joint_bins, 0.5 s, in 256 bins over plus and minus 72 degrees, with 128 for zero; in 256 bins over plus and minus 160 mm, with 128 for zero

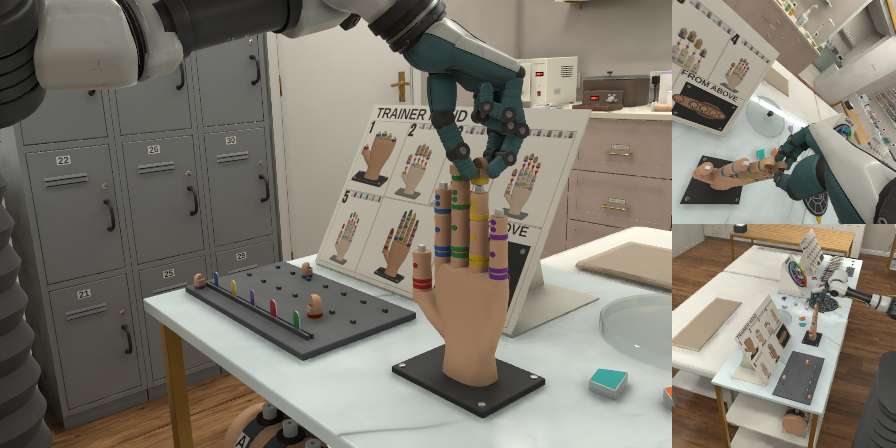R joints 10 51 92 29 -68 22, 473 -566 234, -2 -14 -99, 93 -36 3, 8, tips 14 35 124, 24 60 125, 6 57 124, -10 43 56, -22 41 51. Torso joints 453. Base. Camera 0 -958 331, 59 77 -24, 79 -61 -5

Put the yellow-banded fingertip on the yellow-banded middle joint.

128 127 127 127 129 128 0 128 128 128 128 128 128 128 128 128 128 128 128 128 128 128 128 128 128 128
